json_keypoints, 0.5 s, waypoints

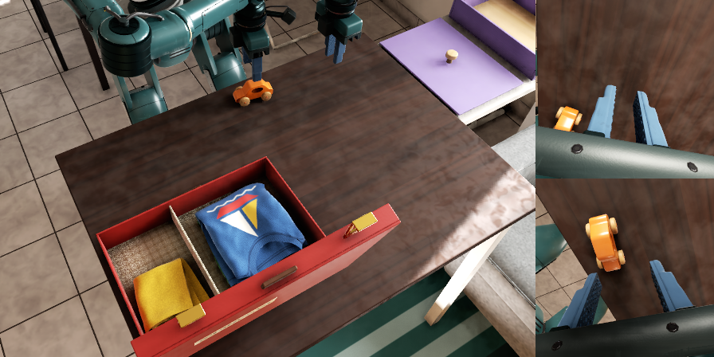R 290 67 130, 1 0 -100, 97 -23 1, 57. L 367 247 139, 0 0 -100, 100 -2 0, 22. Base. Camera 1062 -400 924, -49 33 -81, 55 83 0
{"right": {"points": [288.7, 66.9, 250.1, 252.2, 75.4, 129.9, 326.9, 57.9, 130.4]}, "left": {"points": [366.4, 246.7, 258.8, 387.5, 246.7, 138.8, 345.6, 247.7, 138.8]}, "base": [0.0, 0.0, 0.000]}

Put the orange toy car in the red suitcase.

{"right": {"points": [262.3, 81.1, 203.9, 227.2, 89.3, 83.6, 299.0, 72.5, 84.1]}, "left": {"points": [366.3, 246.3, 258.6, 387.4, 246.2, 138.6, 345.5, 247.3, 138.6]}, "base": [0.0, 0.3, 0.000]}
